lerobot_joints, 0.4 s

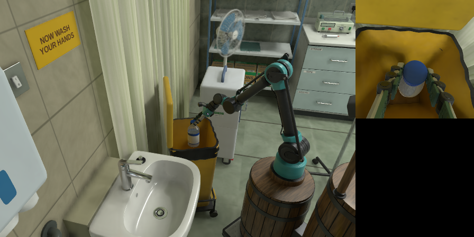R joints -8 24 141 30 60 -49, 846 163 847, 43 50 -75, 76 -66 0, 42. Camera -337 1123 1937, 67 -47 -57, -58 -81 -2
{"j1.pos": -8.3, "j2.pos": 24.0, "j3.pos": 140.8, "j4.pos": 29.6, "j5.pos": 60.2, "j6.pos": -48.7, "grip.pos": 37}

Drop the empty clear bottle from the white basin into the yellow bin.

{"j1.pos": -8.3, "j2.pos": 28.3, "j3.pos": 145.2, "j4.pos": 28.6, "j5.pos": 60.9, "j6.pos": -48.3, "grip.pos": 34}
